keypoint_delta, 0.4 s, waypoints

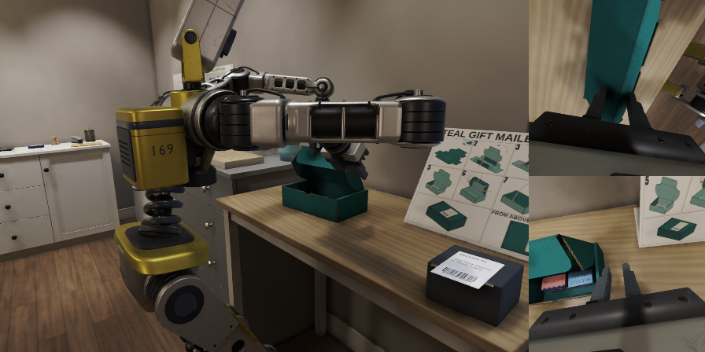R 254 230 965, 54 72 44, 65 -1 -76, 21. L 169 200 1165, -11 99 -9, -76 -14 -63, 35. Base. Camera 386, -1 23 97, 100 4 0

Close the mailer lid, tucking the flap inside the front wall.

R512505470503501498507494501 L484508487519507516513497511 B500500500
